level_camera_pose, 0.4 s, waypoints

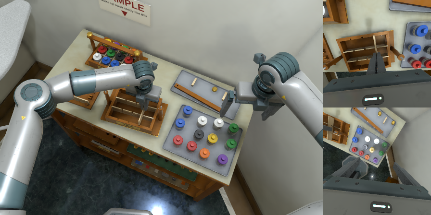R 295 766 343, 0 100 0, 100 0 -7, 128. L -39 995 475, 0 100 0, 96 0 -29, 3. Base. Camera 1087, 3 90 43, 100 -3 0
R574691336500600500600500493128 L490749369500600500596500471003 B500500500

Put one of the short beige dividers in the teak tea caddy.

L490752369500600500596500471000
